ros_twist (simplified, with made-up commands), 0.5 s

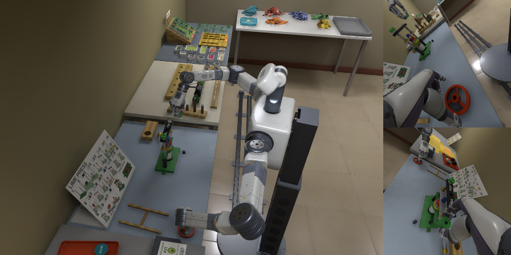R 568 -159 1028, 0 -1 -100, 23 97 -1, 24, tips 15 25 125, 24 64 125, 6 65 125, -11 43 56, -22 42 51. L 317 398 815, 0 0 -100, -36 93 0, 69, tips 15 11 123, 15 -104 124, 6 -44 74, -10 -40 66, -22 -39 59. Base. Camera 26 1223 2088, 25 -75 -62, -94 -33 2

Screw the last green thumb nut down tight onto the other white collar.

right_twist: {linear: {x: 0.069, y: 0.100, z: 0.011}, angular: {x: 0.02, y: 0.00, z: 0.43}}
right_gripper: {position: 0.010}
right_thumb: {thumb_x: 0.000, thumb_y: 0.000, thumb_z: 0.000}
right_index: {index_x: 0.000, index_y: 0.000, index_z: 0.000}
right_middle: {middle_x: 0.000, middle_y: 0.000, middle_z: 0.000}
right_ring: {ring_x: 0.000, ring_y: 0.000, ring_z: 0.000}
right_little: {little_x: 0.000, little_y: 0.000, little_z: 0.000}
left_twist: {linear: {x: 0.000, y: 0.000, z: 0.000}, angular: {x: 0.00, y: 0.00, z: 0.00}}
left_gripper: {position: 0.069}
left_thumb: {thumb_x: 0.000, thumb_y: 0.000, thumb_z: 0.000}
left_index: {index_x: 0.000, index_y: 0.000, index_z: 0.000}
left_middle: {middle_x: 0.000, middle_y: 0.000, middle_z: 0.000}
left_ring: {ring_x: 0.000, ring_y: 0.000, ring_z: 0.000}
left_little: {little_x: 0.000, little_y: 0.000, little_z: 0.000}
cmd_vel: {linear: {x: 0.000, y: 0.000}, angular: {z: 0.000}}
